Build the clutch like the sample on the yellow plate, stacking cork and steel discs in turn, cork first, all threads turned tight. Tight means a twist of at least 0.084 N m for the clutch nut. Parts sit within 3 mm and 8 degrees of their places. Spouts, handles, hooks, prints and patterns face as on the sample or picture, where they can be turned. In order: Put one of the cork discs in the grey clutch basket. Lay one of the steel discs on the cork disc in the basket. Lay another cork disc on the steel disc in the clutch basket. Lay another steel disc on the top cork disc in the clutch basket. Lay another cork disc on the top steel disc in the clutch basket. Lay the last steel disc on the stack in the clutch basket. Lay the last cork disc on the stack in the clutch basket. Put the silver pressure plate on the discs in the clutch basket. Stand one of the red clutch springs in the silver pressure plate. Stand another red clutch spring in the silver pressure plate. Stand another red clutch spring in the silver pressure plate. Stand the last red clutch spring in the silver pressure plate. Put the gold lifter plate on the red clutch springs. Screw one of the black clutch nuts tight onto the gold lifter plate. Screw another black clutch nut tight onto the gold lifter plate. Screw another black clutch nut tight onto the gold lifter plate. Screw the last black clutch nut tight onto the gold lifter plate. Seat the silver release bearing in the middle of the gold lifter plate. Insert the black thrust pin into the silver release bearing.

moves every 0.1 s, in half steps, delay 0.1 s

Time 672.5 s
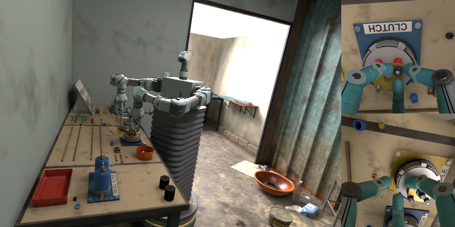C513 R415601630501600500600499498023t500480646i517510647m483510647e390549695 L454610574500600500575500433017t500516647i514492647m485492647e516558540

Lt500494499i494503499m505503499
Lt500499499i499501499m505503499
Lt500497499i496502498m502502499
Lt500489495i486508492m512507493
Lt500483491i478513486m519511487
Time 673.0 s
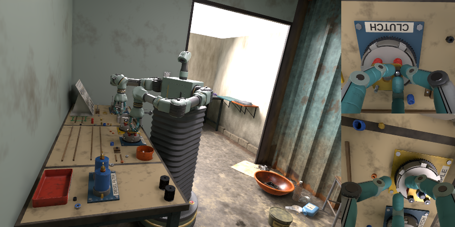C513 R415601630501600500600499498023t500480646i517510647m483510647e390549695 L455610574500600500576500435008t500512647i511493647m490494647e516558540

Lt500483491
Lt500483490i478513485m519511487
L503504499500508500500t500488493i482510487
L503504499500518500500i481511486
